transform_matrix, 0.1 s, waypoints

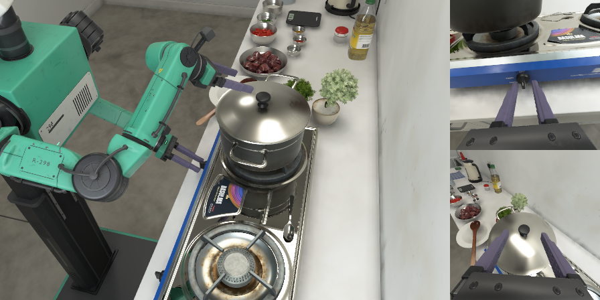R 498 200 399, 60 56 -58, 68 -73 0, 70. L 358 186 50, 86 1 -52, 1 -100 0, 30. Camera 678 -569 988, -19 65 -73, 97 25 -3
right matrix: 0.420 0.683 0.597 0.498 0.394 -0.730 0.558 0.200 0.817 0.001 -0.576 0.399; gripper: 0.070
left matrix: 0.516 0.010 0.857 0.358 0.005 -1.000 0.009 0.186 0.857 -0.001 -0.516 0.050; gripper: 0.030

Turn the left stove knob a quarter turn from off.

right matrix: 0.429 0.682 0.592 0.497 0.401 -0.731 0.552 0.200 0.809 0.001 -0.587 0.400
left matrix: 0.528 0.001 0.849 0.360 -0.002 -1.000 0.003 0.186 0.849 -0.003 -0.528 0.048
